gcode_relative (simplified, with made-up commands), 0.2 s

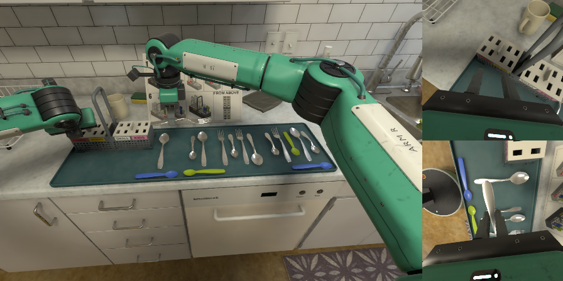R 655 93 1086, 1 5 -100, 99 11 1, 12. L 646 381 1064, 58 34 -74, 42 -90 -9, 38. Base. Head -3 41. Camera 141 -2 1447, 75 -4 -66, -6 -100 0

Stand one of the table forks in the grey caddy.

T1 G91 G1 X-1.4 Y3.3 Z5.8 A0.6 B0.1 C-15.8 S6.7
T2 G91 G1 X0.4 Y-22.9 Z6.0 A9.7 B-2.4 C-12.7 S34.7
